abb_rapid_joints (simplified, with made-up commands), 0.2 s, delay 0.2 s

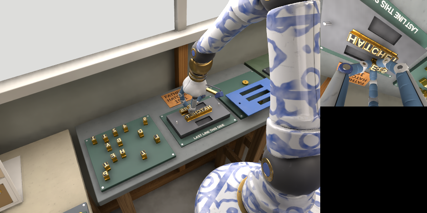R joints 45 25 16 119 -2 30 -95, 431 -199 41, 14 3 -99, 39 92 8, 14, tips 0 -13 145, 14 8 147, -15 8 147. Torso joints 528. Base. Camera 89 346 665, 49 -53 -69, -78 -63 -6
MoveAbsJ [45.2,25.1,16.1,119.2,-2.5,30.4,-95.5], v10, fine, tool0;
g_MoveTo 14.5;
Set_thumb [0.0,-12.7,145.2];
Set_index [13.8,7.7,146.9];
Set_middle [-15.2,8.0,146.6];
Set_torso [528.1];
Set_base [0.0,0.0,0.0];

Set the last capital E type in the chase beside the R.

MoveAbsJ [42.1,30.3,14.3,111.5,-4.3,40.2,-92.6], v200, fine, tool0;
g_MoveTo 0.1;
Set_thumb [0.0,-6.9,142.3];
Set_index [-0.1,3.6,139.9];
Set_middle [-1.6,2.7,140.2];
Set_base [-0.1,0.2,0.0];
